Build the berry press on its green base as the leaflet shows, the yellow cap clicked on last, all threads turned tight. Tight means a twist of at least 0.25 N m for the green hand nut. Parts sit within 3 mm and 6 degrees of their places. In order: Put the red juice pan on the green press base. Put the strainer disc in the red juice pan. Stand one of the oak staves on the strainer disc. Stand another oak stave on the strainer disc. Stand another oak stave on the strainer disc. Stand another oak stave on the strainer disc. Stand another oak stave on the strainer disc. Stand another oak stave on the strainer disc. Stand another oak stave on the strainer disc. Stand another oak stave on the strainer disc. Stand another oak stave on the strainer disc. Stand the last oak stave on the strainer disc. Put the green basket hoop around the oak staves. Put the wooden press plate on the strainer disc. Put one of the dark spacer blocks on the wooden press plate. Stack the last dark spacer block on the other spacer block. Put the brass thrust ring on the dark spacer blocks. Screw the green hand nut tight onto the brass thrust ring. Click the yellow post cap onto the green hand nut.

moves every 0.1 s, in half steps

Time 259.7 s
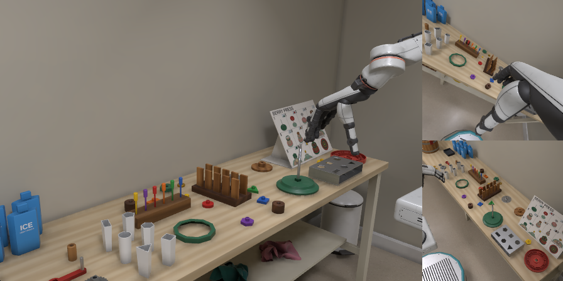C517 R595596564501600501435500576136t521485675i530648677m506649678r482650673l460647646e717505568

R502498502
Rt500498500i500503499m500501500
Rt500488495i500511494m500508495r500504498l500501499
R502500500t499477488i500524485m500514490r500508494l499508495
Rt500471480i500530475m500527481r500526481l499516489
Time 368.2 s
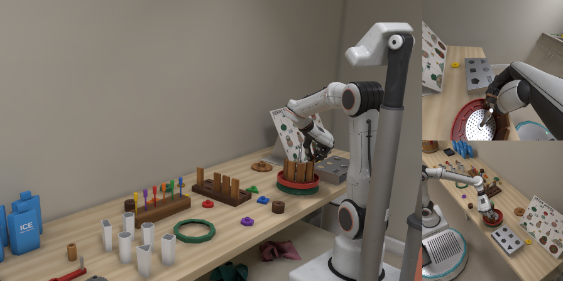C517 R615651689495594535598498519003t521553676i533577678m509578678r486561580l469560572e615560562

R500510500
R500508498
R500502498
hold
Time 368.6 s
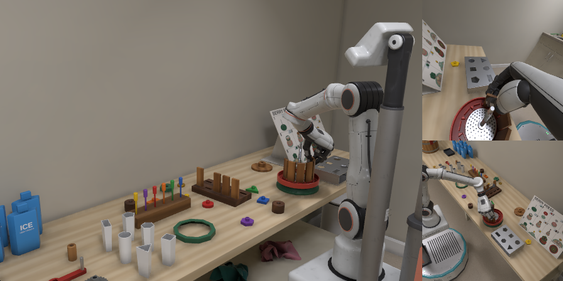C517 R615653690495594535598498519003t521553676i533577678m509578678r486561580l469560572e615561562

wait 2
Rt501512496i499493497m499495497
Rt500501500i500499500m500499500
R500496500t500499500i500501500m500501500
R500494500t500499500i500502500m500501500
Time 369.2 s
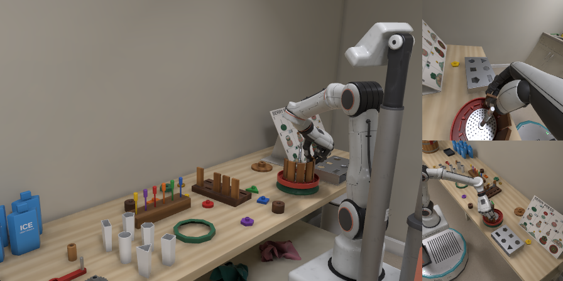C517 R615653690495594535598498519006t521551677i533578678m509579678r486561580l469560572e615561562

Rt500499500i500502500m500502500
R500496498t500498500i500503500m500503500
Rt500492500i500509500m500508500r500498503l500499502
R500492498t501490500i500511500m500510500r500495505l500499505
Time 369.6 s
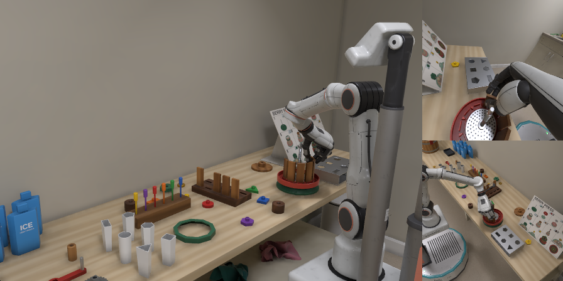C517 R615652690495594535598498519018t521546677i533585678m509586678r486559581l469559573e615561562

R500474498t501493500m500508500r500498509l500498505
R500450498r500499505l501497508
R500424498r500500503l501498506
R498404498r500500503l500500504
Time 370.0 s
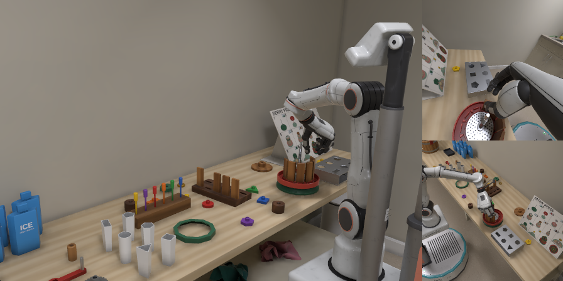C517 R615639690495594535598498519029t521541677i533591678m509591678r486557588l469556582e615560559

R484398489500496500500r500500503l501500503
R463414477500492500500r500500503
R437450464500486500500r500500503
R417494455500480500500r500500503
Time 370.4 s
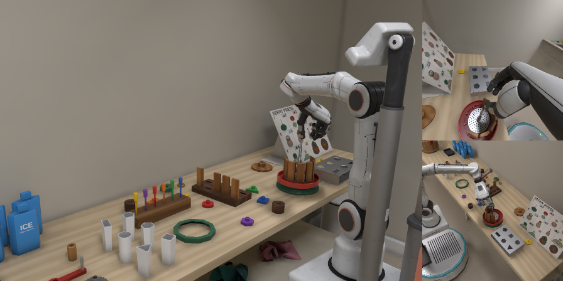C517 R605624684493594535596498526029t521541677i533591678m509592678r486557592l470556584e617559553

R408522449498478500500
R406530447498478500500
R408530449500478502500
R406530448499478504500
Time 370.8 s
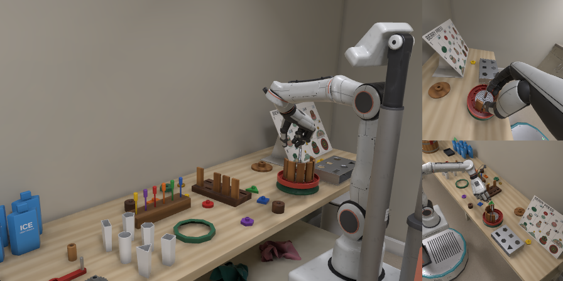C517 R587630674489594533592497540029t521541677i533591678m509592678r486557594l470556584e619559547

R408530447498478502500
R408530447498476502500
R406530448497476504500
R406532448497478504500
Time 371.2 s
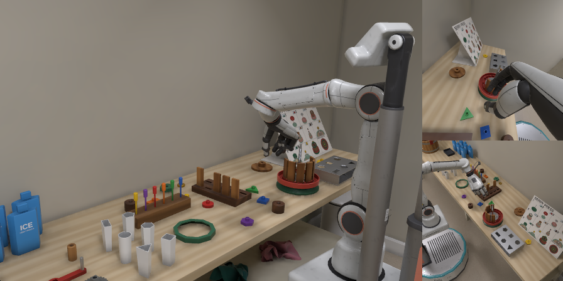C517 R566636663483594531584497554029t521541677i533591678m509592678r486557594l470556584e620559545

R408532449498478502500
R408530449498476502500
R406530447497476504500
R410530449497478504500
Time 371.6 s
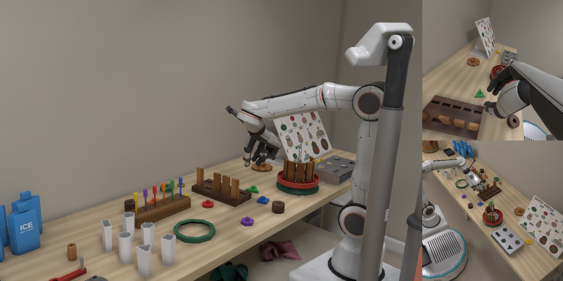C517 R544643650478594527573498568029t521541677i533591678m509592678r486557594l470556584e618559546

R413532452498480502500
R418536457498480502500
R446538470498486502500
R476538486497492504500
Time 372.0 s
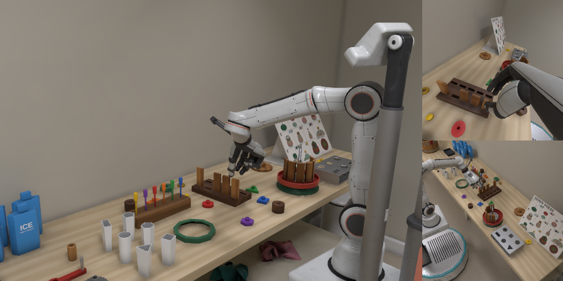C517 R529650642476594523565498576029t521541677i533591678m509592678r486557594l470556584e613559549

R492526497
hold
hold
R504498499500500500500
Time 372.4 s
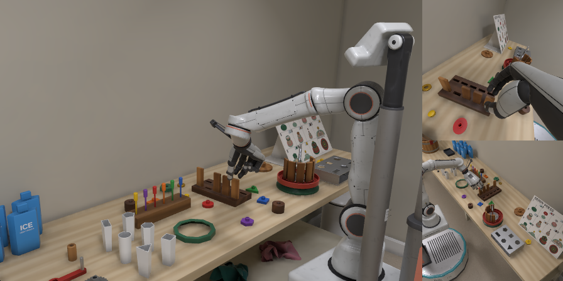C517 R529653641474594522564500577029t521541677i533591678m509592678r486557594l470556584e612559550

hold
hold
hold
R507514507t500506500i500494500m500495500
R512530512
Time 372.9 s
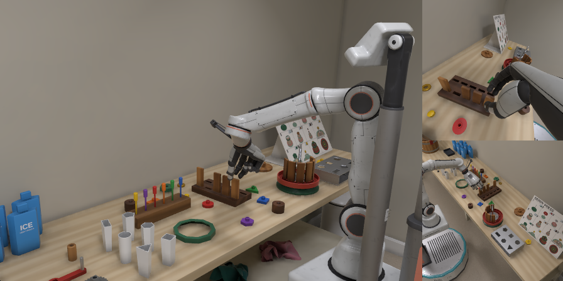C517 R529654642474594523564499577027t522542677i534590678m509590678r486557594l470556584e612559550

R510536510498500502500t500506500i500494500m500494500
R506528503t500505500i500494500m500494500
R504518499t500505500i500494500m500494500
R502508500t500505500i500493500m500494500
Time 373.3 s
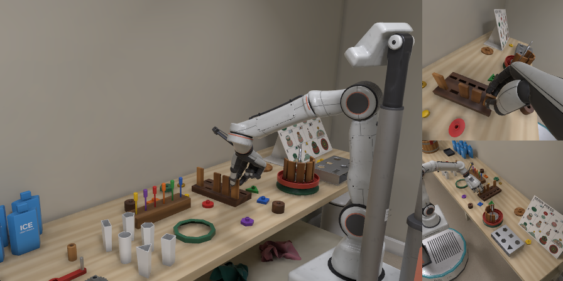C517 R530660643474594521564501577013t522549677i534583679m509583678r486557594l470556584e611559551

Rt500505500i500493500m500494500
Rt500501500m500494500
Rt500505499i499496499m500498499
Rt501515495i498494497m499495497r500501497l500500498
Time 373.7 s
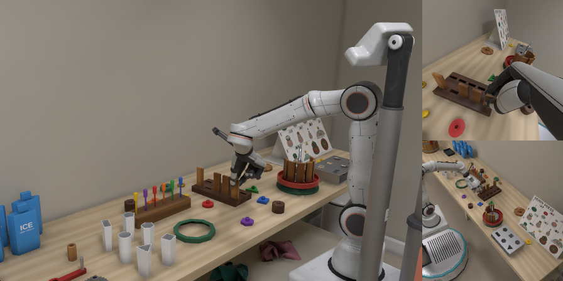C517 R530661643474594522564500577006t522550678i534577679m509577679r486557594l470556584e610559551

Rt502524492i498491496m499492495r500500496l501500496
Rt502525491i498489495m499490495r500500496
R500494498i497487495m499489494r500500496l501501496
R502476498r500500496l501501496
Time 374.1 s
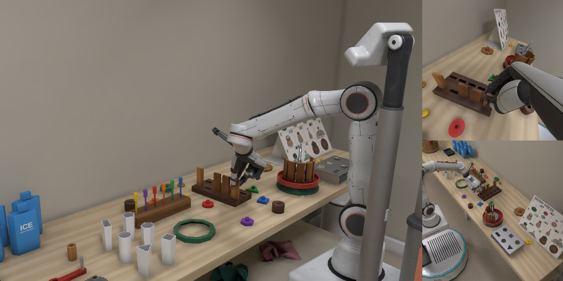C517 R530661643474594522564500577003t521553677i534577678m509578678r486557589l470556580e610559551

R502454500r500501496
R505428505m499489495r500501496l500501497
R512410514r500501496l500501497
R526414537
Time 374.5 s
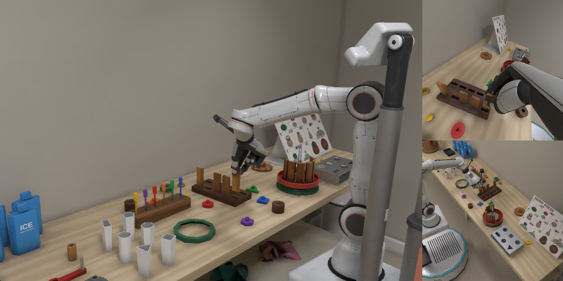C517 R531647644474594522564500576003t521553677i533577678m509578678r486558584l470558576e615559548

R540428560r499501497l500501497
R553452577502502500500
R560468586r499502498
R560478586502502498500
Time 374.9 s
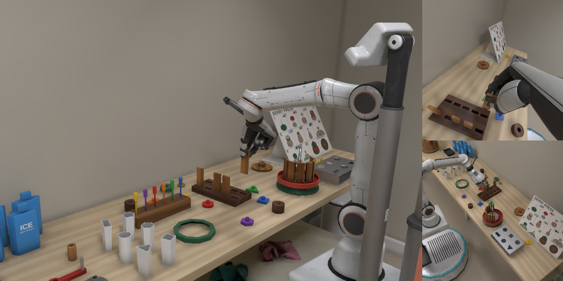C517 R540636657474594522565501576003t521553677i533577678m509578678r486559581l469559573e616559548

R564480585
R569480581504502499500t503524492r500502499l500501499
R576478577
R581478567504504499500
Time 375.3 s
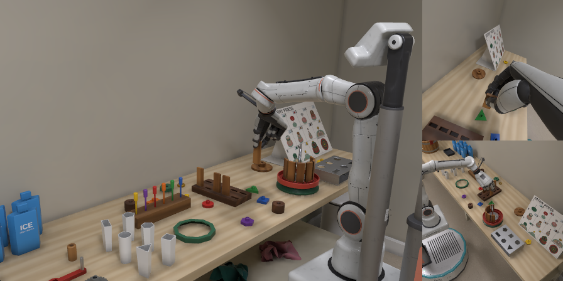C517 R556631678474594522565500576003t521553677i533577679m509578678r486561580l469560572e615559552

R589478561
R596480552
R598480542
R601480535504504499500
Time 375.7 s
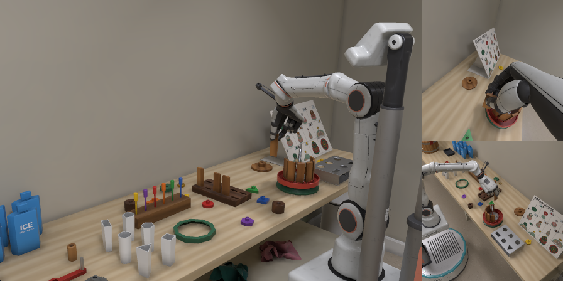C517 R576626689475594523566500575003t521553677i533577679m509578678r486561580l469560572e617559552

R603482527
R606490521
R604504521502502498500
R596532519502504498500
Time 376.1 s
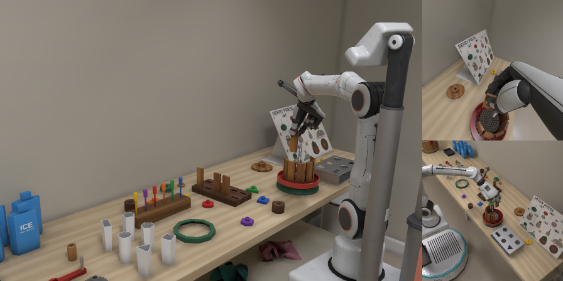C517 R598625695475594524567499574003t521553677i533577679m509578678r486561580l469560572e618559551

R577558514
R553580510
R528586505
R510574500
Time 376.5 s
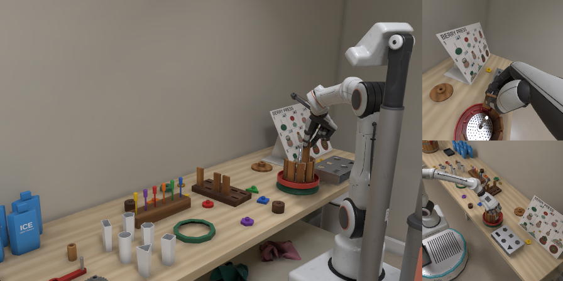C517 R610637698475594525568499574003t521553677i533577679m509578678r486561580l469560572e619559554

R502554498
R498524498
R498508498
hold
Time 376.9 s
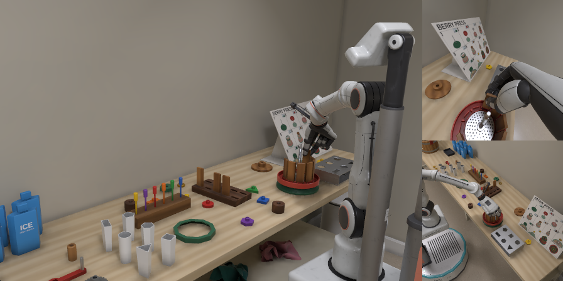C517 R611647698476594525568498573003t521553677i533577679m509578678r486561580l469560572e619559555

hold
hold
R500500498
R501504496
R501508496
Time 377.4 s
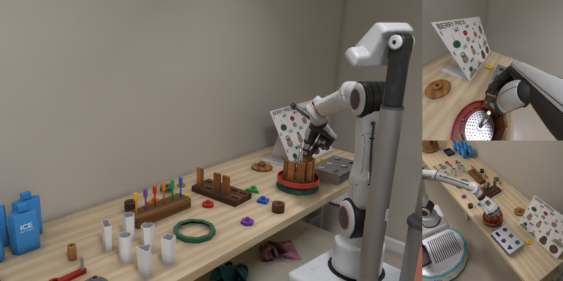C517 R611648697476594525568498573003t521553677i533577679m509578678r486561580l469560572e619559555

R501510496
R500508498
R500508498
R500510500
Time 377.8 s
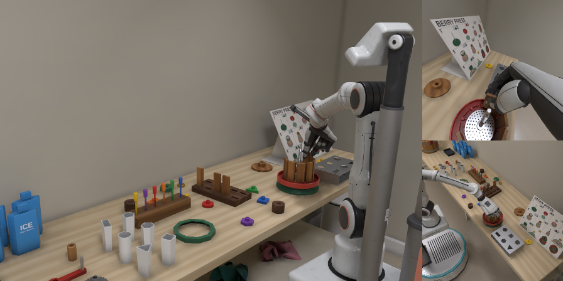C517 R611650697476594525568498573003t521553677i533577679m509578678r486561580l469560572e619559555

R500510500
R500510498
R500510498
R500510498
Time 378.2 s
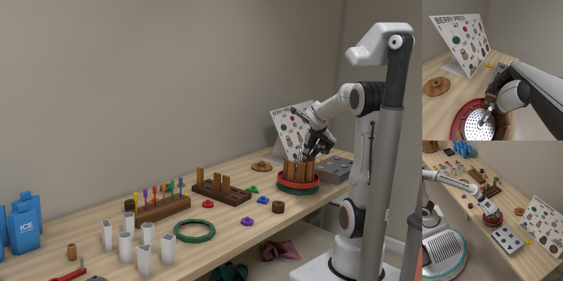C517 R611652697476594525568498573003t521553677i533577679m509578678r486561580l469560572e618559556

R500508500
hold
hold
R500498498
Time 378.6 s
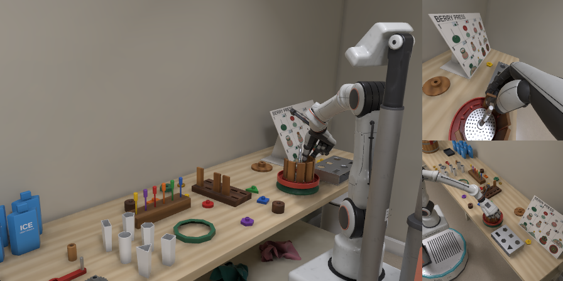C517 R611653697476594525568498573003t521553677i533577679m509578678r486561580l469560572e618560557

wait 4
Rt503522492
Rt501511497i499494498m500495498
Rt500499500i500501500m500501500
R500496500
Rt500499500i500502500m500502500
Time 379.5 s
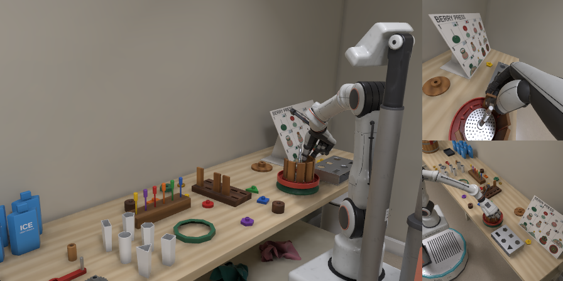C517 R611653697476594525568498573007t521551677i534579679m509579679r486561580l469560572e618560557

R500496498t500499500i500502500m500502500
R500496498t500497500i500503500m500503500
Rt500492499i500509499m500508499r500500504l500499502
R500492498t500491499i500511499m500510499r500496508l501497507
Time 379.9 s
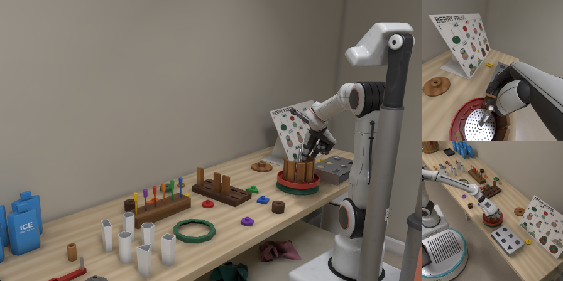C517 R611652697476594525568498573018t521546677i534585678m509586678r486561582l469559573e618559556

R500476498m500508500r500498505l501498505
R500452498r500498508l501498507
R500426498r500499507l500500504
R496406497l500500504
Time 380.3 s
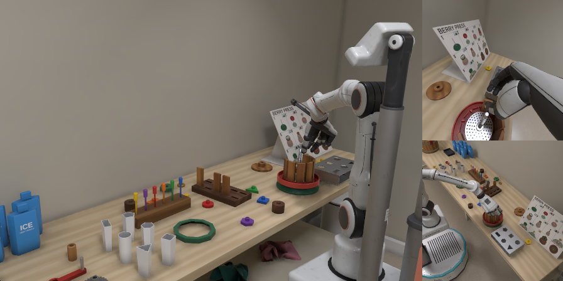C517 R611643697476594525568498573029t521541676i534592678m509591678r486558591l469557581e619559553

R487400492l500500502
R472410485r500500501
R442442471l501499501
R418478457l501499501
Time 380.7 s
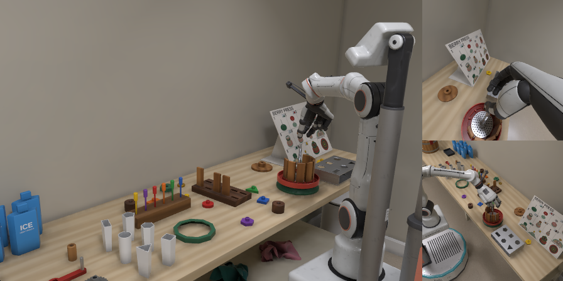C517 R602625693476594526568497573029t521541676i534592678m509591678r486557593l469556583e619559548

R407508451498498500500l501499501
R405518450l501500501
R405522450498496502500
R407524451l500500501
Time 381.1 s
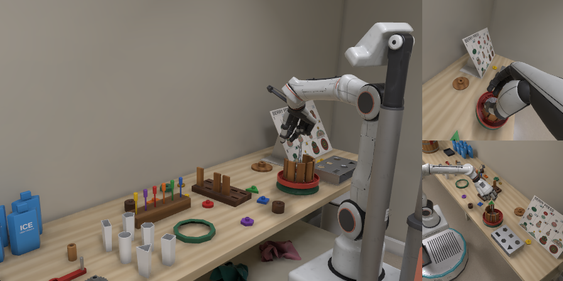C517 R582628682476594525567497574030t521541676i534592678m509591678r486557594l470556584e620559544

R405524450
R407524453498498502500
R405524450
R405524450498496502500
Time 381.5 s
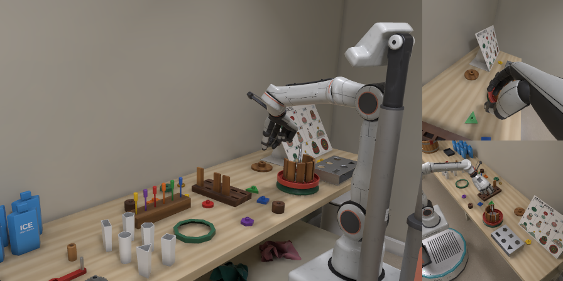C517 R564632673476594525567497574030t521541676i534592678m509591678r486557594l470556585e620559545

R405524450
R405526450
R407524451497498504500
R405524450495496503500
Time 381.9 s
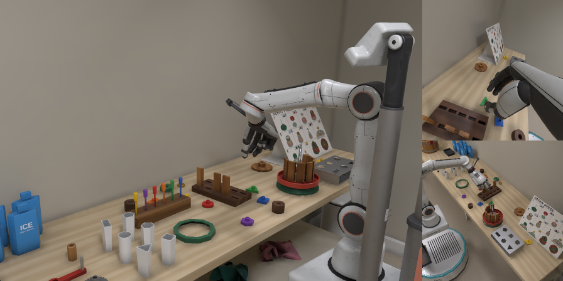C517 R544637662476594525566498575030t521541676i534592678m509591678r486557594l470556585e616559549

R409522453
R407526451
R420540457
R439554469
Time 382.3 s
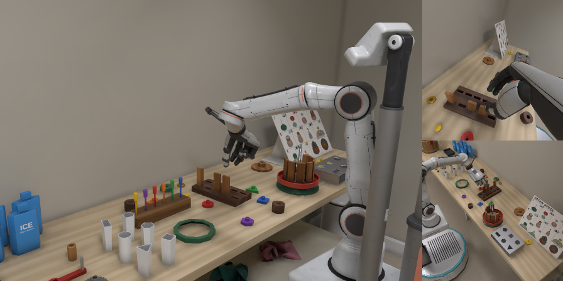C517 R523645651475594524566498575030t521541676i534592678m509591678r486557594l470556585e607560553

R466556484
R487546494
R500522498
R504506499498498502500
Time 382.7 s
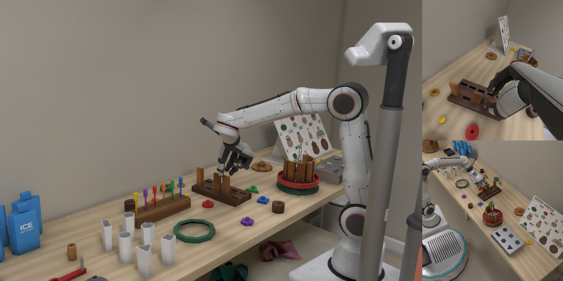C517 R520653649475594523565499576030t521541676i534592678m509591678r486557594l470556585e602561555

hold
hold
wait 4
R504498501
hold
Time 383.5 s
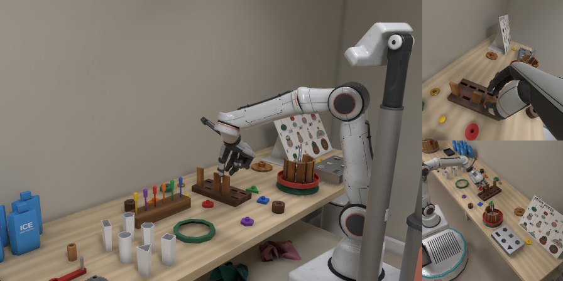C517 R520653649474594522565500576030t521541676i534592678m509591678r486557594l470556585e603561555

hold
hold
R505514505t500504500i500496500m500495500
R510530510502498500500
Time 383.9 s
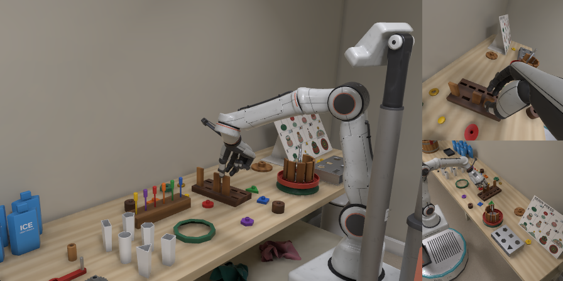C517 R521655650474594522565500576025t521543676i534590678m509589678r486557594l470556585e603561556

R509536508i500496500m500494499
R506530501t500503500i500496500m500494499
R502518498t500503500i500496500m500495500
R502508498t500503500i500495500m500496500
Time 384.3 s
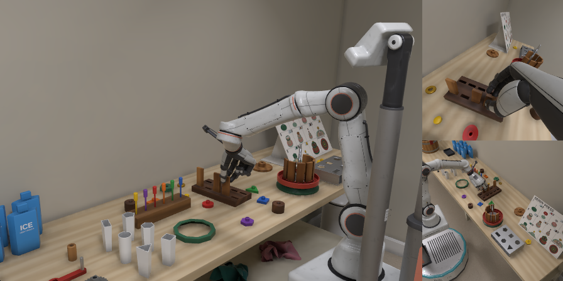C517 R522661651474594523564499577015t521547676i534584678m509582678r486557594l470556585e602561557

Rt500503500i500495500m500496500
Rt500503500i500495500m500495500
Rt500503500i500495500
Rt500504500i500495500m500496500
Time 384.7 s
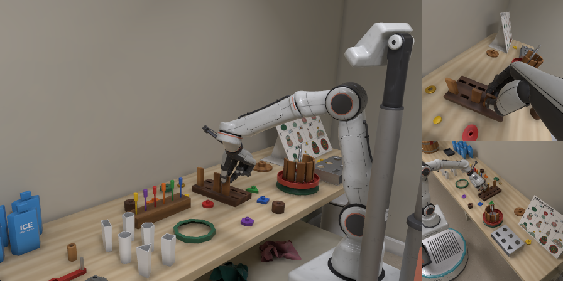C517 R522661651474594523564499577007t521549676i534578678m509577678r486557594l470556585e602561557

Rt500499500i500495500m501500500
Rt500503499i499498499m500498499
R502496500t501513496i498496498m499495497r500500497l501500497
R502476500t502522493i498493496m499491495r500500496
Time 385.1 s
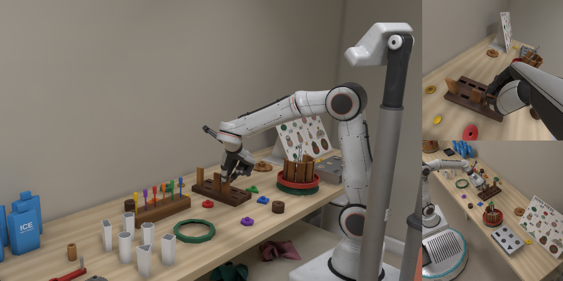C517 R522660651474594522564499577005t521551676i533577678m509577678r486557592l470556583e602561557

R502450500t503522492i498491496m499490495r500500496l501501496
R508422503t503521493i498490496r500500496l501501496
R519406509500496500500m499490495r500500496
R544412524500490500500t502520493r500501496l500501497
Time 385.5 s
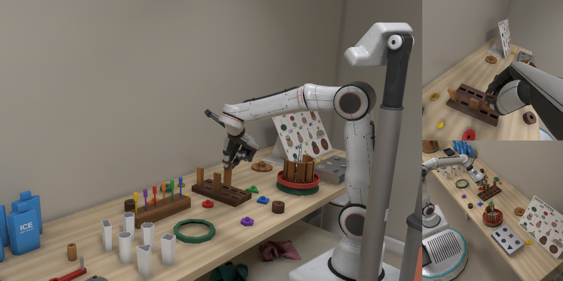C517 R524643652473594522562499578003t521552676i533577678m509576677r486557587l470557578e607560554

R570428541500486500500r500501496l500501497
R586452552500484500500
R591468557502482500500r499501496l500501497
R595476560504482501500
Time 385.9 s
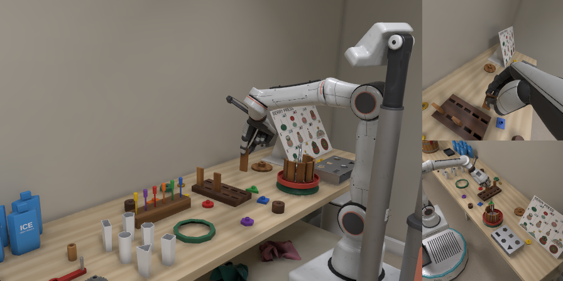C517 R542634664470594518552500586003t521552676i533577678m509576677r486558582l469558575e617559548

R595476558504482501500r499501497l500501497
R595476558502482498500
R595478560502484498500r500502498
R597476562504484499500
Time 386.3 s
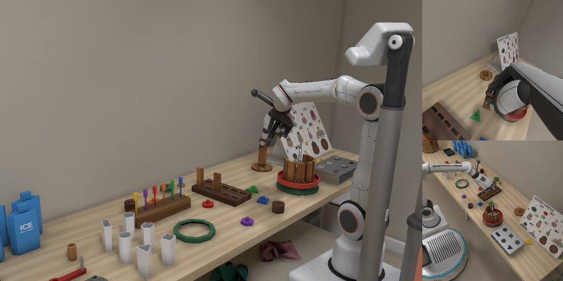C517 R562629677468594514539499592003t521552676i533577678m509576677r486560580l469559573e621559543

R597476560504482499500
R593476559504482499500
R597478562504482499500
R595486560502482498500
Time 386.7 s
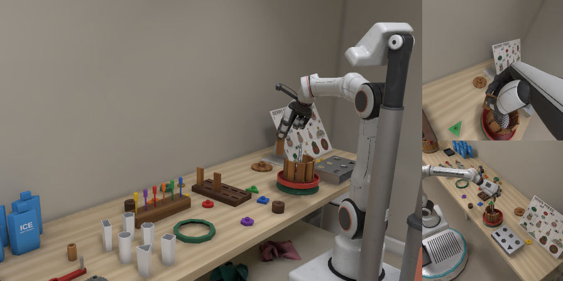C517 R582625690467594510525498597003t521552676i533577678m509576677r486560580l469559572e619559547

R595496560502482498500
R584524554502484500500
R575554548504486501500
R553580534504492499500
